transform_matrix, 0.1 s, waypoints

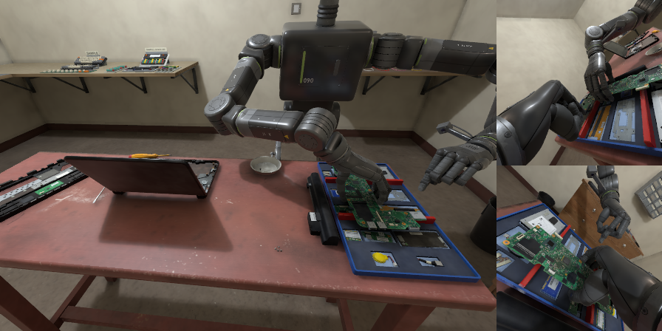R 522 61 27, 8 14 -99, -7 99 14, 51, tips 15 15 124, 20 82 125, 4 80 124, -13 84 122, -28 79 109. L 536 190 76, 32 -53 -79, -41 67 -62, 0, tips 22 -44 80, 18 -45 124, 6 -43 75, -10 -40 67, -22 -38 60. Base. Camera 977 -155 399, -83 -11 -54, -12 99 -2
right matrix: -0.994 -0.069 0.082 0.522 -0.057 0.988 0.144 0.061 -0.091 0.138 -0.986 0.027; gripper: 0.051; thumb: 0.015 0.015 0.124; index: 0.020 0.082 0.125; middle: 0.004 0.080 0.124; ring: -0.013 0.084 0.122; little: -0.028 0.079 0.109
left matrix: -0.853 -0.411 0.323 0.536 -0.523 0.669 -0.529 0.190 0.001 -0.619 -0.785 0.076; gripper: 0.000; thumb: 0.022 -0.044 0.080; index: 0.018 -0.045 0.124; middle: 0.006 -0.043 0.075; ring: -0.010 -0.040 0.067; little: -0.022 -0.038 0.060
base: 0.000 0.000 0.000

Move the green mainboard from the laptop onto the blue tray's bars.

right matrix: -0.994 -0.069 0.083 0.522 -0.057 0.988 0.144 0.060 -0.092 0.139 -0.986 0.029; gripper: 0.057; thumb: 0.015 0.013 0.124; index: 0.020 0.086 0.125; middle: 0.004 0.084 0.124; ring: -0.013 0.088 0.122; little: -0.028 0.083 0.109
left matrix: -0.851 -0.414 0.323 0.536 -0.525 0.670 -0.525 0.189 0.001 -0.616 -0.788 0.076; index: 0.018 -0.047 0.124; middle: 0.006 -0.044 0.075; little: -0.023 -0.038 0.060
